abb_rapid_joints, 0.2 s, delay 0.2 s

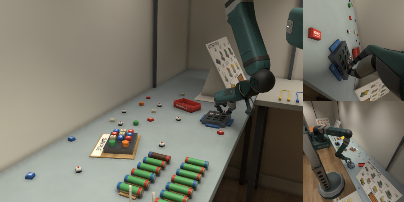R joints 39 85 128 -88 -45, 329 -234 44, 6 -60 -80, 99 -7 12, 2, tips 15 34 125, 16 60 126, 7 43 71. Torso joints 848. Base. Camera 163 833 426, 39 -87 -31, -91 -41 1
MoveAbsJ [38.9,84.8,127.5,-87.7,-45.3], vmax, fine, tool0;
g_MoveTo 2.5;
Set_thumb [14.9,34.0,124.5];
Set_index [16.0,59.5,125.7];
Set_middle [6.7,43.4,70.9];
Set_torso [848.3];
Set_base [0.0,0.0,0.0];

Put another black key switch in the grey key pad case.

MoveAbsJ [38.8,85.5,126.8,-87.8,-45.2], vmax, fine, tool0;
g_MoveTo 0.2;
Set_thumb [16.9,37.0,123.5];
Set_index [16.0,56.7,124.8];
Set_middle [6.6,43.4,70.7];
